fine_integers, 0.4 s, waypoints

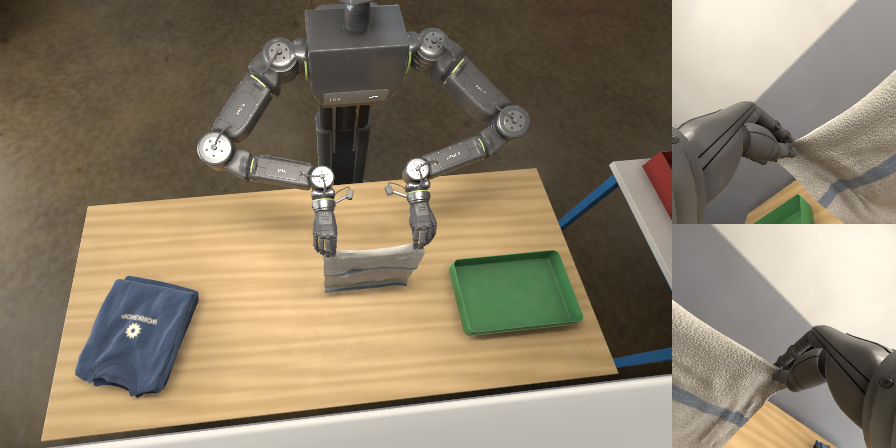R 570 -118 327, 58 -2 -82, 82 -2 58, 0, tips 13 32 104, 18 44 106, 3 43 107, -11 38 102, -24 40 92. L 569 122 326, 57 -1 -82, -82 1 -57, 0, tips 13 -33 106, 19 -45 106, 5 -46 107, -10 -38 103, -23 -40 92. Base. Camera 967 -158 1320, -44 6 -90, 10 99 1
56965,-11804,32676,18851,18460,5846,0,1266,3171,10432,1812,4355,10595,330,4342,10685,-1067,3834,10208,-2360,3998,9165,56884,12194,32624,-18629,18850,-5987,2,1274,-3294,10584,1865,-4518,10638,501,-4595,10741,-1024,-3829,10256,-2333,-3951,9175,0,0,0

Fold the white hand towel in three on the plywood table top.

54584,-11798,29182,19127,18760,5402,0,1835,6852,8123,1529,1942,9261,407,2910,9902,-1063,3861,10225,-2348,4072,9163,54454,12195,29165,-18931,19153,-5635,0,1866,-7579,7926,1480,-2045,9313,406,-3016,9871,-1016,-3875,10239,-2318,-4026,9173,-7,12,2
